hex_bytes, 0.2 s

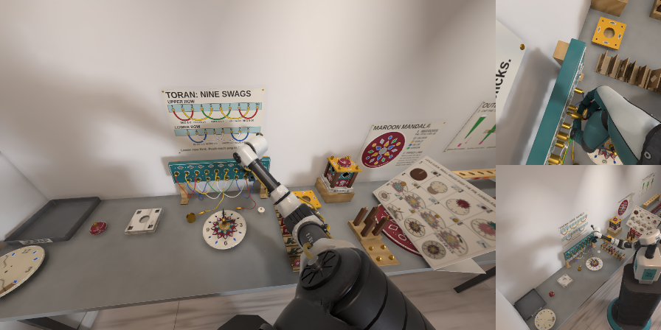R -14 509 639, -65 68 33, 73 68 3, 2, tips 18 34 106, 19 57 108, 6 45 63, -10 43 56, -22 42 51. Base. Head -45 35. Camera 717, 0 58 82, 100 0 0

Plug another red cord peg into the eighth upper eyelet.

8378048108017F6804FFF800800800800800800800800800800800800800800800800800800800800
